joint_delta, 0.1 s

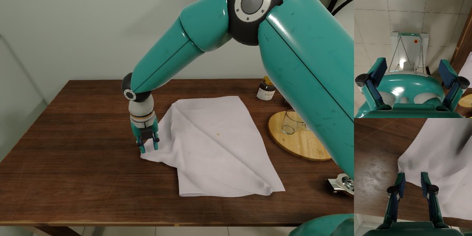R joints 34 37 89 -24 45 55, 457 -488 38, 0 0 -100, -96 -29 0, 31. L joints -37 36 91 -17 67 46, 437 -36 232, 0 0 -100, 0 -100 0, 96. Torso joints 503. Camera 357 -134 506, 1 -72 -69, -100 0 -1

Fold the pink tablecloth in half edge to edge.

R485498482505523495499 L500500501500499500500
